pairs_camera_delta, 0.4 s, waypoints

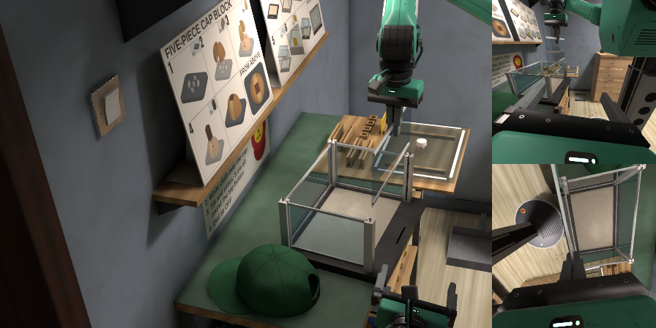R 335 -78 1427, 9 85 53, -88 -19 44, 3. L 309 212 1137, 33 -47 82, 94 23 -24, 110. Base. Camera 1810, -9 -85 -52

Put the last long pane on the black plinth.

R: position x=-2 y=+17 z=-4 rotation rx=-0.3 ry=+0.0 rz=+0.1 grip=-3 | L: position x=+0 y=-1 z=+0 rotation rx=-0.1 ry=+0.0 rz=+0.0 | base forward=+0 left=+0 turn_left=+0.0
